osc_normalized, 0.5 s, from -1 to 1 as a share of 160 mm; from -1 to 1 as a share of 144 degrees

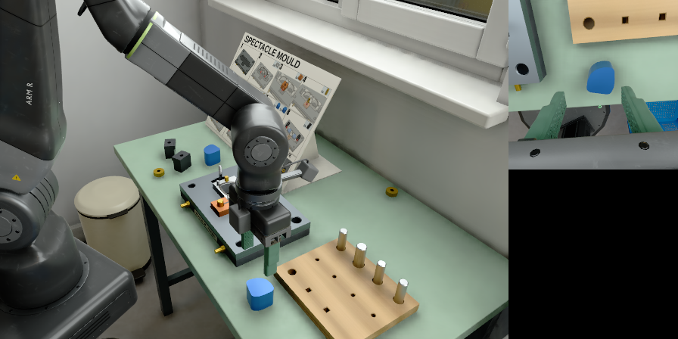R 261 -349 97, 1 0 -100, -41 -91 0, 61. Camera -166 -630 611, 69 47 -56, 56 -83 0

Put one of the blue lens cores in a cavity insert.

[-0.058, -0.034, -0.159, -0.001, 0.001, -0.037, -0.11]
